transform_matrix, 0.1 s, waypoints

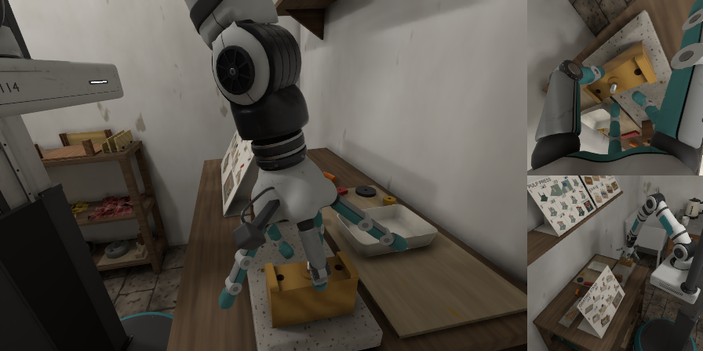R 592 -130 122, 22 -1 -98, -22 97 -5, 60, tips 0 -38 147, 113 -36 129, 22 31 146, -22 30 146, -109 -35 132. Base. Camera 563 -387 361, -9 91 -40, 100 8 -6
matrix: -0.950 -0.224 0.216 0.592 -0.230 0.973 -0.005 -0.130 -0.209 -0.055 -0.976 0.122; gripper: 0.060; thumb: 0.000 -0.038 0.147; index: 0.113 -0.036 0.129; middle: 0.022 0.031 0.146; ring: -0.022 0.030 0.146; little: -0.109 -0.035 0.132
base: 0.000 0.000 0.000

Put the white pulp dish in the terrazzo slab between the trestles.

matrix: -0.952 -0.224 0.210 0.592 -0.230 0.973 -0.002 -0.130 -0.204 -0.050 -0.978 0.135; thumb: 0.000 -0.038 0.146; index: 0.113 -0.037 0.129; middle: 0.023 0.030 0.146; little: -0.112 -0.036 0.130
